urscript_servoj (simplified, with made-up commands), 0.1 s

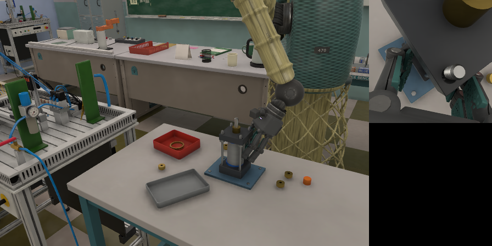R joints 125 18 21 114 -97 -59 -28, 700 -291 81, 20 -54 -82, -94 -35 0, 53. Torso joints 669. Base. Camera 1600 -281 607, -88 -21 -43, -21 98 -5
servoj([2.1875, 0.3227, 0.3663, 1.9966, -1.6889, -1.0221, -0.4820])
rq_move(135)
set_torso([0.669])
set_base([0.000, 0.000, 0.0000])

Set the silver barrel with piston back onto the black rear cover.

servoj([2.1850, 0.3370, 0.3617, 2.0102, -1.7310, -0.9931, -0.5014])
rq_move(161)
set_base([0.000, 0.000, -0.0001])
